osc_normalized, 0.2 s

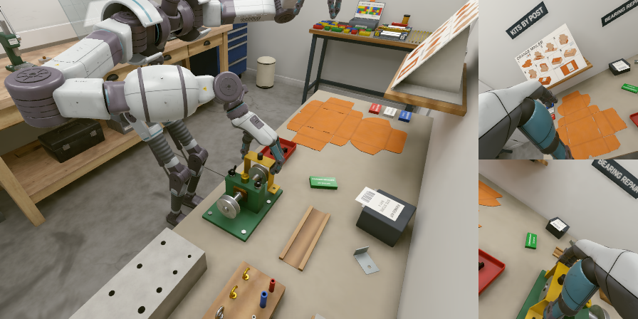R 665 -387 127, -1 0 -100, 99 -15 -1, 89, tips 22 2 154, 33 111 155, 9 111 155. L 659 164 462, 0 0 -100, -100 0 0, 119, tips 22 14 152, 30 -130 154, 6 -130 154. Base. Camera 875 -1007 656, -32 71 -63, 91 42 0

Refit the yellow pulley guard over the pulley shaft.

[-0.002, 0.006, -0.020, 0.000, 0.000, 0.000, -0.24, 0.000, 0.000, 0.000, 0.000, 0.000, 0.000, 0.000, 0.000, 0.000, 0.000, 0.000, 0.000, 0.000, 0.000, 0.000, -1.00, 0.000, 0.000, 0.000, 0.000, 0.000, 0.000, 0.000, 0.000, 0.000, 0.000, 0.000, 0.000]
